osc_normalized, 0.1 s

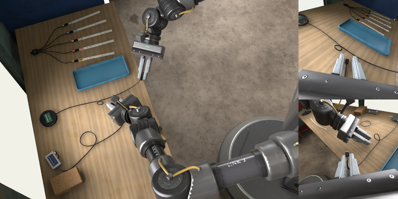R 635 156 88, -13 82 -55, 99 16 0, 9. L 705 275 24, 78 -27 -56, -33 -94 0, 22. Camera 281 689 1145, 24 -38 -89, -89 -45 -5

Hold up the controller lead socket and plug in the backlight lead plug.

[0.000, 0.000, 0.000, 0.000, 0.000, 0.000, 1.00, 0.000, -0.003, -0.016, 0.000, 0.000, 0.000, 0.60]
